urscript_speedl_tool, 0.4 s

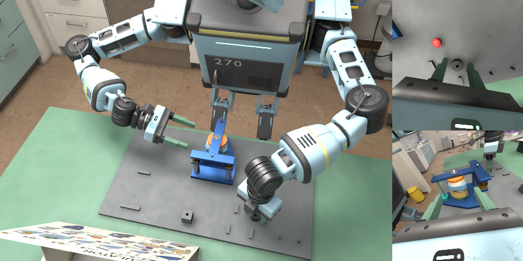R -66 832 672, 93 28 -25, -26 0 -97, 75. L 125 919 444, 0 100 0, 72 0 -69, 46. Base. Camera 1843, -4 77 64, 100 5 0

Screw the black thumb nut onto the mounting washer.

speedl(in_tool([0.000, 0.000, 0.000, 0.00, 0.00, 0.00]), a=5) # right
rq_move(82) # right
speedl(in_tool([0.000, 0.000, 0.001, 0.00, 0.00, 0.00]), a=5) # left
rq_move(237) # left
set_base([0.000, 0.000, 0.000])
